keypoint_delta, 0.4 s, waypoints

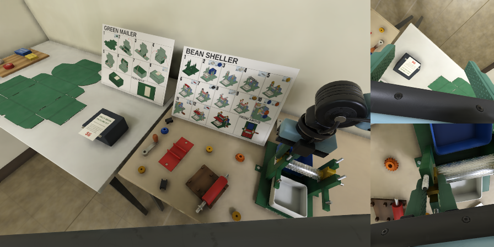R 296 415 218, -1 100 -1, 89 0 -46, 18. L -400 111 97, 0 100 0, -100 0 -5, 110. Base. Head -3 50. Camera 1342, 0 77 64, 100 0 0

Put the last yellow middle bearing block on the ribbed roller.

R500499500491501504509501495 L500500500 B500500500
